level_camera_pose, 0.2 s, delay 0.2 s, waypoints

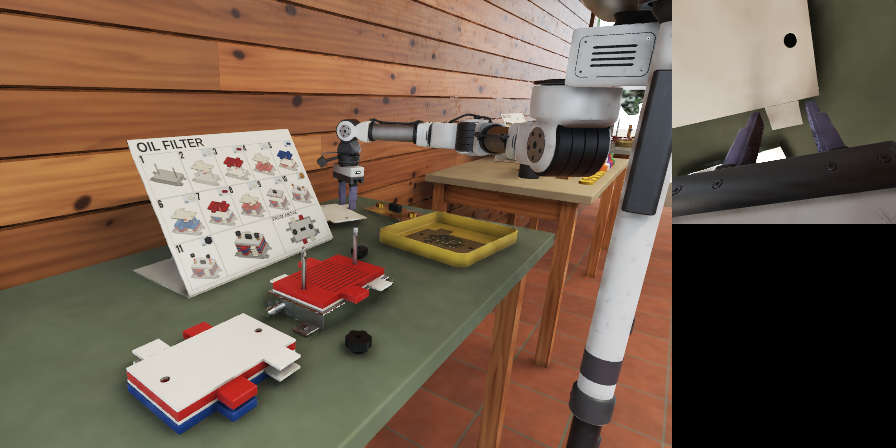R 40 318 1282, -1 100 1, -48 -1 88, 50. Base. Camera 346, 0 29 96, 100 -2 0
R510580570499600501452499588050 B500500500

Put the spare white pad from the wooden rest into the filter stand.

R510580570499600501452499588025
